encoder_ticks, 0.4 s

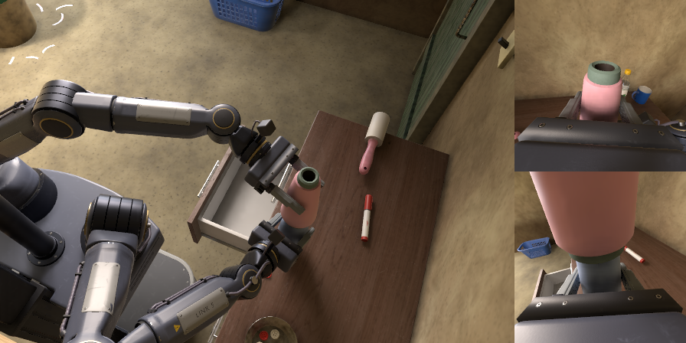R joints -22 -56 -86 126 -139 -12 -123, 250 -555 1015, 90 -25 -36, -27 -96 0, 67. L joints -70 77 -6 37 70 36 102, 240 -562 1184, -23 -94 -26, -97 23 0, 62. Torso joints 543. Camera -133 -592 1879, 47 18 -86, 39 -92 3
1793,1416,1072,3486,463,1907,647,67,1254,2921,1982,2472,2842,2460,3209,62,543

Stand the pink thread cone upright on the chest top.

1794,1417,1073,3487,463,1906,647,57,1254,2920,1985,2475,2844,2458,3202,52,543
